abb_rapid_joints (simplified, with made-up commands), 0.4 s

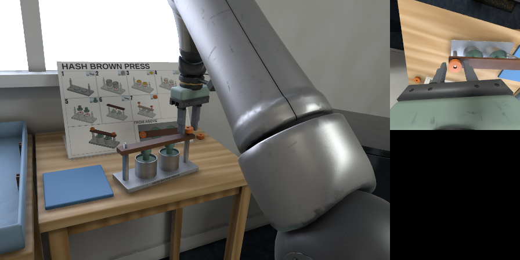R joints -6 46 -33 78 27 63 130, 634 -153 126, 0 0 -100, -31 95 0, 42. Torso joints 473. Base. Camera -62 213 421, 82 -46 -36, -46 -88 8
MoveAbsJ [-5.7,46.5,-33.5,78.2,26.7,63.0,130.2], v10, fine, tool0;
g_MoveTo 41.5;
Set_torso [472.9];
Set_base [0.0,0.0,0.0];

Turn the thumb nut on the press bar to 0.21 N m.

MoveAbsJ [0.8,44.0,-22.1,78.2,17.5,61.1,85.0], v150, fine, tool0;
